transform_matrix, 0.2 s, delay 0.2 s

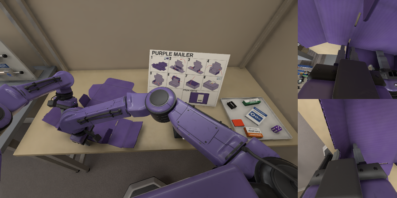R 428 202 16, 5 7 -100, 86 -51 0, 36. L 555 295 50, -42 25 -87, -50 -86 0, 18. Base. Head -16 52. Camera 122 -21 643, 59 -17 -79, -27 -96 0
right matrix: 0.509 0.860 0.048 0.428 0.856 -0.511 0.073 0.202 0.087 0.004 -0.996 0.016; gripper: 0.036
left matrix: 0.754 -0.505 -0.421 0.555 -0.441 -0.863 0.246 0.295 -0.488 0.000 -0.873 0.050; gripper: 0.018
base: 0.000 0.000 0.000
head: -0.278 0.908

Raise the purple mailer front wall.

right matrix: 0.509 0.860 0.043 0.428 0.856 -0.511 0.075 0.202 0.086 -0.002 -0.996 0.014; gripper: 0.027
left matrix: 0.753 -0.505 -0.421 0.555 -0.441 -0.863 0.246 0.295 -0.488 0.000 -0.873 0.050
head: -0.275 0.906
